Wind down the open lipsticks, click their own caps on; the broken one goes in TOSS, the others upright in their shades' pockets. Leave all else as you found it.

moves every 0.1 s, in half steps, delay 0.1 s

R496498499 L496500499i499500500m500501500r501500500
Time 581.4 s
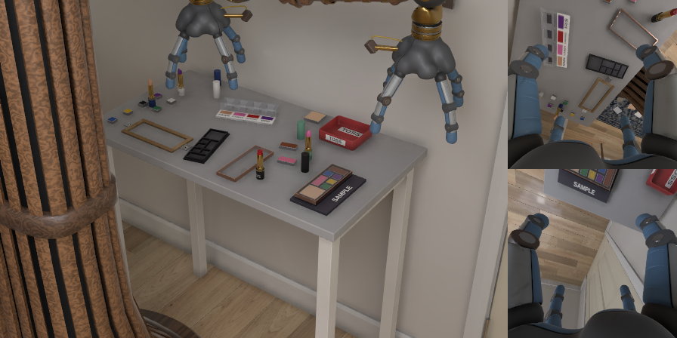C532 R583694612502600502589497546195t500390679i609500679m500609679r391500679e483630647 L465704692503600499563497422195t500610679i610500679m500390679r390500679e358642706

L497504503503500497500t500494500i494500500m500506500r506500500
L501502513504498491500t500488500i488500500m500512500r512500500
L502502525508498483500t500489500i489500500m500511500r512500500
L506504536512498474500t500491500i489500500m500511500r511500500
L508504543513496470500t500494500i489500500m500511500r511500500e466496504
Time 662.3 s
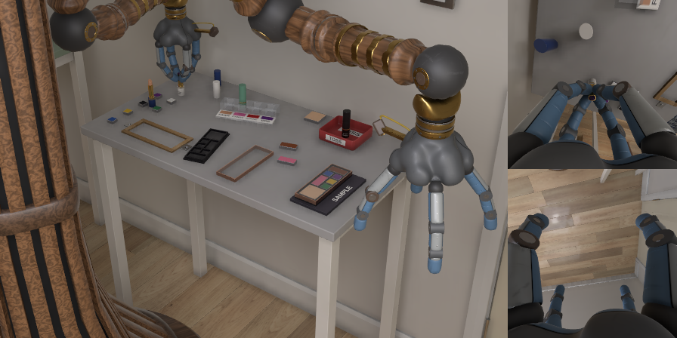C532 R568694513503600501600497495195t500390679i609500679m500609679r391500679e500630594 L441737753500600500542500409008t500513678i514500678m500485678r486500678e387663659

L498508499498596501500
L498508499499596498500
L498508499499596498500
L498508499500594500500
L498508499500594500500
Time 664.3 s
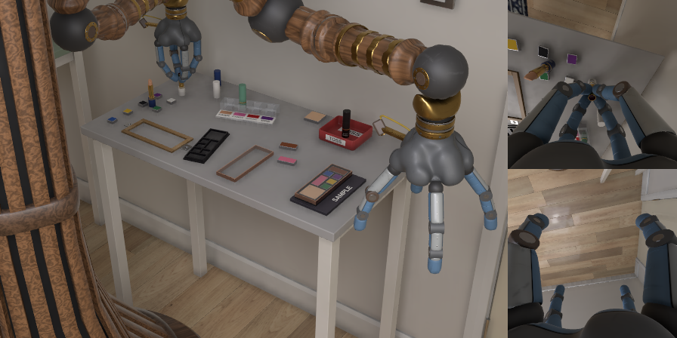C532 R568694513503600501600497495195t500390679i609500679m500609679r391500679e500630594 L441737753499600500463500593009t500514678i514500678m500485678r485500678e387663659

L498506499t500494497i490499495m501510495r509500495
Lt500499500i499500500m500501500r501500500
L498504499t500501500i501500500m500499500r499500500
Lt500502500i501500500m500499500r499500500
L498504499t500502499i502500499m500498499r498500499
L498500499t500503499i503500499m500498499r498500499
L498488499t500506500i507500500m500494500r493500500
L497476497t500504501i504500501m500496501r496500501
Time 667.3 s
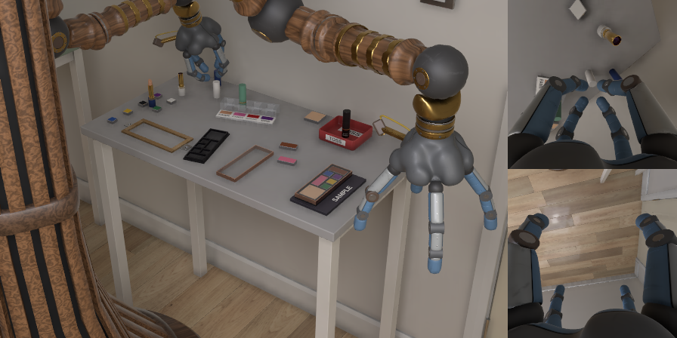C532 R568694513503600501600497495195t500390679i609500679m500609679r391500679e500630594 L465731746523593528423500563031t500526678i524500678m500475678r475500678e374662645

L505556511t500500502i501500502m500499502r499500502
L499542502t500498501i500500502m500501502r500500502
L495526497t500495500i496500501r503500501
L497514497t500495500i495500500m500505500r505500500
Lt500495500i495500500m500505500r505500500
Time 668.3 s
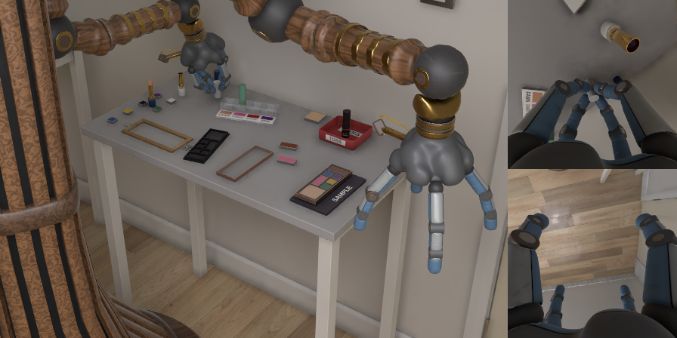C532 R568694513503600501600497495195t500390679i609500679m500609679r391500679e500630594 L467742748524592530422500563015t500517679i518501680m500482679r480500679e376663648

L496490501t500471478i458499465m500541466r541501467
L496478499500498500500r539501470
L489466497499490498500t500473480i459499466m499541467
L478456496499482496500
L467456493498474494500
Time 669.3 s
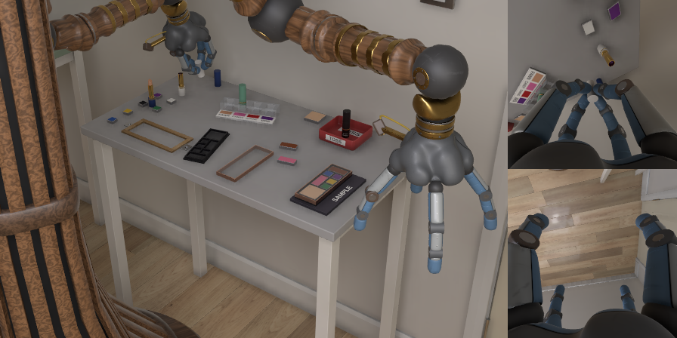C532 R568694513503600501600497495195t500390679i609500679m500609679r391500679e500630594 L453724746520590539405509529013t500516677i517501678m501484678r483499677e366660637

L446484493511468488500e476496503
L448488495513470488500e476496503
L452498500512474490500e489498503
L459508504512480492500e499500511
L475516508508488493500e512508519
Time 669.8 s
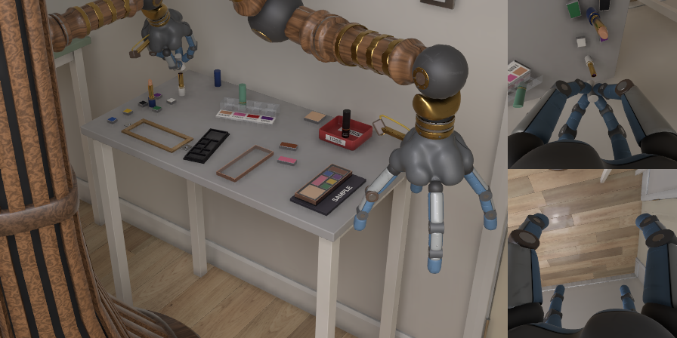C532 R568694513503600501600497495195t500390679i609500679m500609679r391500679e500630594 L440721746517583553402517505013t500516677i516501678m500484678r483499677e352656630

L490518507503494497500
L495514506502498499500
hold
L496504499
hold
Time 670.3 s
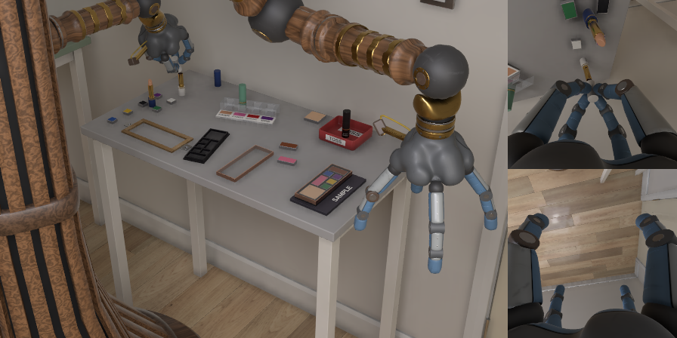C532 R568694513503600501600498495195t500390679i609500679m500609679r391500679e500630594 L439723748516582555402518503013t500516677i516501678m500484678r483499677e352656630

hold
hold
L498504499
L498510499499502498500
L496514499498502494500i459498466m498541466r537502473
L496514499500502494500
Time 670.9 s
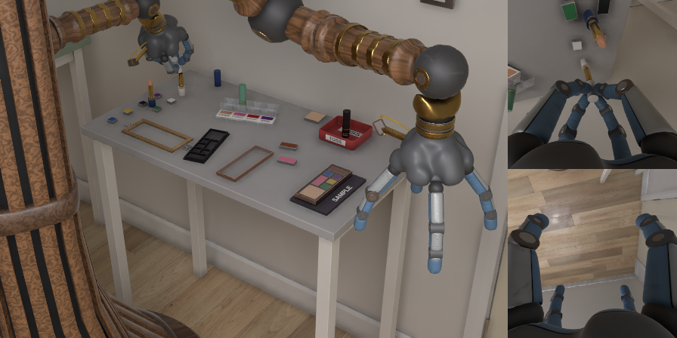C532 R568694513503600501600498495195t500390679i609500679m500609679r391500679e500630594 L439724748518582555402519503013t500516677i516501678m500484678r483499677e352656630

L496512501500502494500
L497512503
L499510502
L501506504
L500504506
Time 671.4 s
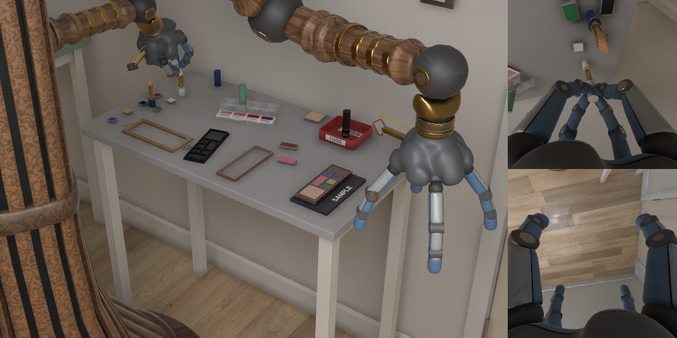C532 R568694513503600501600497495195t500390679i609500679m500609679r391500679e500630594 L439726748521581554403522504013t500516677i516501678m500484678r483500677e351655630

L500504506
L500504506496500501500
L501500510485500507500
L503498511477500513500
L506498513471500515500
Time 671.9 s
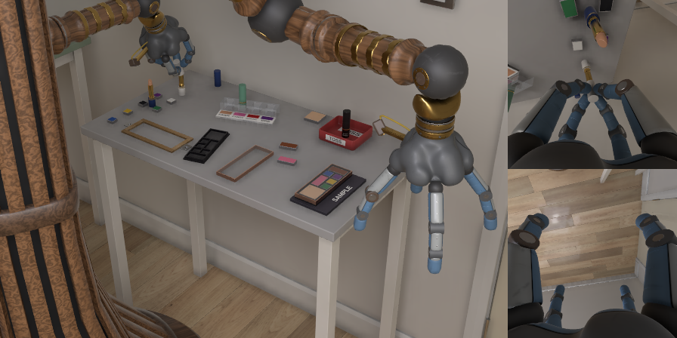C532 R568694513503600501600497495195t500390679i609500679m500609679r391500679e500630594 L440726750518585549402519503013t500516677i516501678m500484678r483500677e354657633

L505502511471500515500
L503502511473500514500
L501504510474500512500
L500506508478500511500
L499508504484500509500
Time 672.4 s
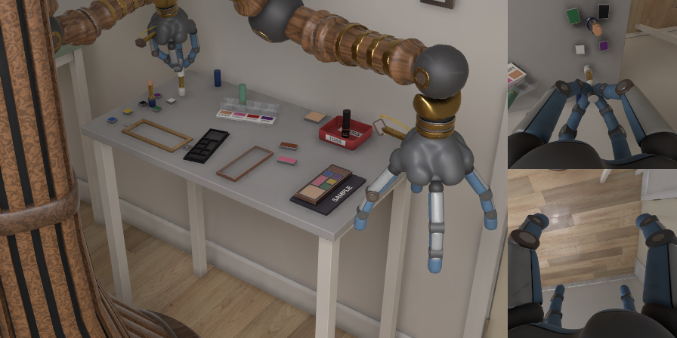C532 R568694513503600501600497495195t500390679i609500679m500609679r391500679e500630594 L441727753507596526400507500013t500516677i516501678m500484678r483500677e370662645

L499506502
hold
Lt501472481i458498466r536502474
hold
L498504499498500501500t501472480m499542465
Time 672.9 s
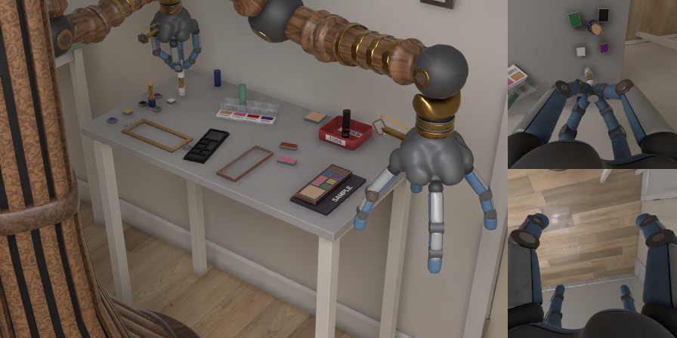C532 R568694513503600501600497495195t500390679i609500679m500609679r391500679e500630594 L442728753504598521400504500013t500516677i516500678m500484678r483500677e375663649

L498510501494500502500
L496518501492500502500
L496526501
L498528499
L497526497
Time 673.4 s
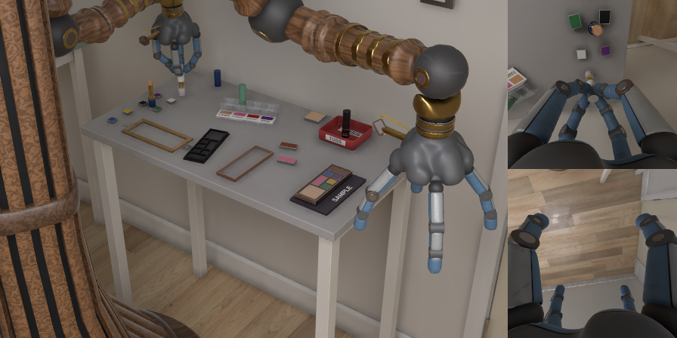C532 R568694513503600501600498495195t500390679i609500679m500609679r391500679e500630594 L442732753502599517400502500013t500516678i516500678m500484678r483500677e377663651

L495522497
L496518499
L498516499
L498516499
L498518499
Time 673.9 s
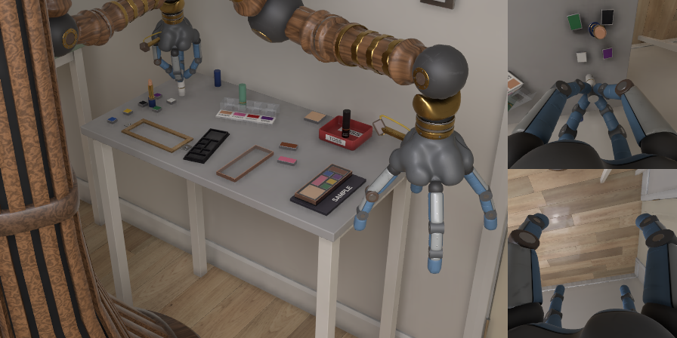C532 R568694513503600501600497495195t500390679i609500679m500609679r391500679e500630594 L441736753502598517400503500013t500516677i516500678m500484678r483500677e377663651

hold
L496516499
hold
hold
L496496499
L501476496499498498500
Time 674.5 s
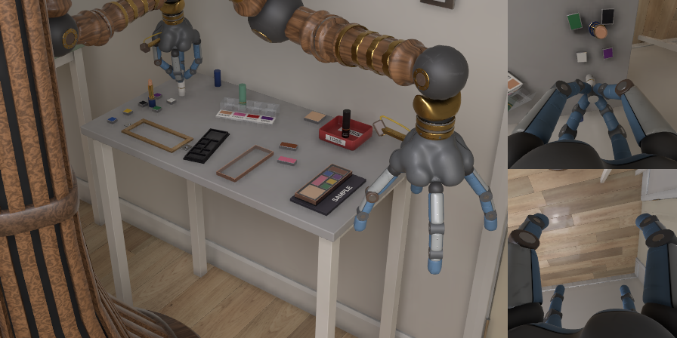C532 R568694513503600501600498495195t500390679i609500679m500609679r391500679e500630594 L441735753502598517400502500013t500516677i516500678m500484678r483500677e377663651

L517454488503498495500
L534440475503496491500t501473481i458499465r536502475
L554440463504492484500
L568444454504490478500
L575452452506490479500
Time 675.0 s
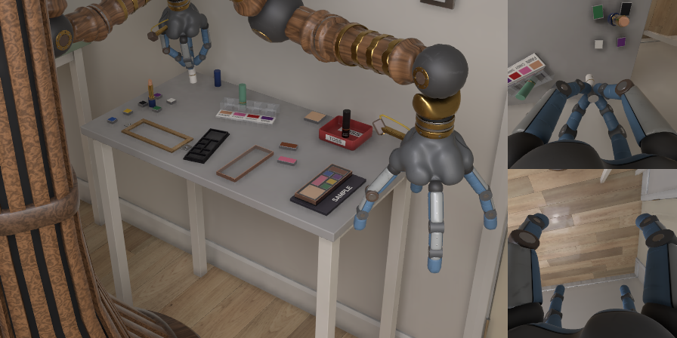C532 R568694513503600501600497495195t500390679i609500679m500609679r391500679e500630594 L452722747510597520401512495013t500516677i516501678m500484678r483500677e375663649

L579458451505490482500
L582464448502488487500
L582468448503488489500
L586474447504488493500
L588482446504486499500
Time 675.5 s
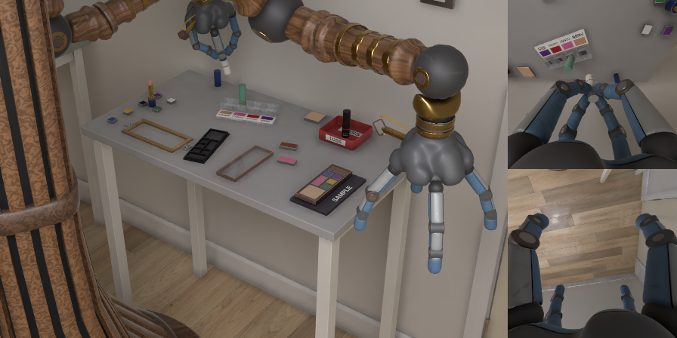C532 R568694513503600501600497495195t500390679i609500679m500609679r391500679e500630594 L475710733521594527404525485013t500516677i516501678m500484678r483500677e374663648

L590492444503486503500
L590506446504486507500
L582530448505486511500
L572550455506486513500
L549564468505488511500
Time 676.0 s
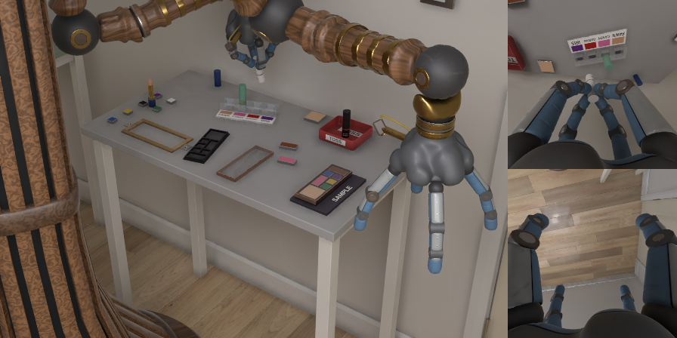C532 R568694513503600501600497495195t500390679i609500679m500609679r391500679e500630594 L499713719510594533406520473013t500516677i516501678m500484678r483500677e389663655

L526566482505492509500
L508552491
L498532499
L494516502
L496508501
